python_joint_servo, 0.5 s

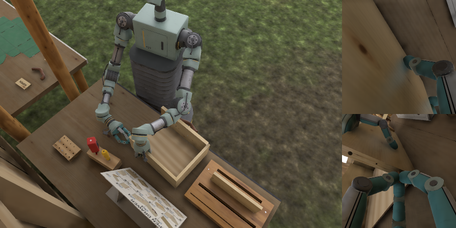R joints 32 8 -29 62 116 -60 111, 589 58 804, 31 94 -17, -4 -16 -99, 1, tips 0 -8 146, 7 4 146, -8 5 146. L joints 61 15 -47 57 89 -122 -128, 624 175 808, 2 0 -100, 95 -31 2, 8, tips 0 15 145, 5 -9 143, -4 -9 143. Torso joints 352. Base. Camera 1057 527 2141, -48 -20 -86, -42 91 2
right.servo_j([0.556, 0.137, -0.500, 1.089, 2.020, -1.046, 1.942])
right.gripper.move(0.001)
right.move_thumb(0.000, -0.008, 0.146)
right.move_index(0.007, 0.004, 0.146)
right.move_middle(-0.008, 0.005, 0.146)
left.servo_j([1.063, 0.254, -0.827, 0.996, 1.559, -2.132, -2.238])
left.gripper.move(0.008)
left.move_thumb(0.000, 0.015, 0.145)
left.move_index(0.005, -0.009, 0.143)
left.move_middle(-0.004, -0.009, 0.143)
torso.move(0.352)
base.move(0.000, 0.000, 0.000)

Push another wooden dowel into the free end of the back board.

right.servo_j([0.562, 0.128, -0.501, 1.075, 2.018, -1.044, 1.938])
right.gripper.move(0.003)
right.move_thumb(0.000, -0.009, 0.146)
right.move_index(0.009, 0.005, 0.146)
right.move_middle(-0.010, 0.005, 0.145)
left.servo_j([1.050, 0.242, -0.834, 0.964, 1.529, -2.100, -2.267])
left.gripper.move(0.050)
left.move_thumb(0.000, -0.027, 0.109)
left.move_index(-0.030, 0.018, 0.094)
left.move_middle(0.033, 0.019, 0.092)
